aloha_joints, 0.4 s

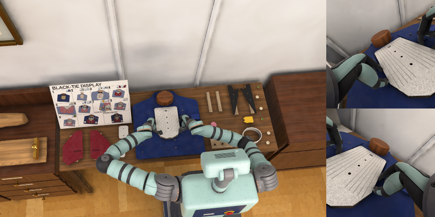R joints 51 12 -54 95 46 -97 109, 470 91 898, -3 32 -95, 100 -2 -4, 11, tips 10 23 104, 12 57 105, 6 36 61. L joints 52 77 -69 117 56 -45 91, 468 238 897, -3 -32 -95, -100 -1 4, 13, tips 11 -22 104, 12 -58 105, 6 -37 61. Torso joints 281. Base. Camera -234 323 2761, 40 -7 -91, -10 -99 3
[0.905, 1.342, -1.205, 2.040, 0.972, -0.792, 1.589, 0.16, 0.011, -0.022, 0.104, 0.012, -0.058, 0.105, 0.006, -0.037, 0.061, 0.896, 0.209, -0.940, 1.666, 0.805, -1.694, 1.910, 0.14, 0.010, 0.023, 0.104, 0.012, 0.057, 0.105, 0.006, 0.036, 0.061, 0.281, 0.000, 0.000, 0.000]

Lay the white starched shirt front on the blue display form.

[0.900, 1.329, -1.207, 2.034, 0.965, -0.789, 1.589, 0.20, 0.013, -0.019, 0.104, 0.013, -0.059, 0.105, 0.006, -0.037, 0.061, 0.895, 0.203, -0.947, 1.655, 0.798, -1.684, 1.907, 0.19, 0.012, 0.020, 0.104, 0.013, 0.059, 0.105, 0.006, 0.036, 0.061, 0.282, 0.000, 0.000, 0.000]
